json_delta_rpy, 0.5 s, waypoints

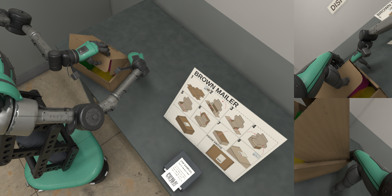R 578 -60 874, 8 20 -98, 39 89 21, 96, tips 15 -13 123, 20 107 124, 4 106 125, -13 107 121, -28 105 102. L 440 -36 1019, 53 2 -85, -85 0 -53, 42, tips 14 -17 124, 20 -74 125, 4 -75 125, -12 -76 122, -27 -78 109. Base. Camera 198 -655 1794, 31 38 -87, 79 -61 2

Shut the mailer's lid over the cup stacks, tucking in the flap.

{"right": {"position": {"x": -0.9, "y": 0.4, "z": -0.4}, "rotation": {"roll": 0.0, "pitch": -0.2, "yaw": 0.4}, "index": {"index_x": 3.1, "index_y": -4.8, "index_z": 1.0}, "middle": {"middle_x": 0.0, "middle_y": 0.2, "middle_z": 0.0}, "ring": {"ring_x": 0.1, "ring_y": -0.6, "ring_z": 0.0}, "little": {"little_x": 0.1, "little_y": 0.4, "little_z": 0.5}}, "left": {"position": {"x": 1.2, "y": 0.4, "z": -1.0}, "rotation": {"roll": 0.0, "pitch": -0.1, "yaw": 0.0}, "grip": 0.41, "thumb": {"thumb_x": 0.9, "thumb_y": -4.1, "thumb_z": 1.0}, "index": {"index_x": 0.0, "index_y": 0.0, "index_z": 1.0}, "middle": {"middle_x": 0.0, "middle_y": -0.1, "middle_z": 0.0}, "ring": {"ring_x": 0.0, "ring_y": 0.0, "ring_z": 0.2}, "little": {"little_x": 0.0, "little_y": -0.2, "little_z": 0.0}}, "base": {"forward": -0.1, "left": 0.0, "turn_left": 0.0}}
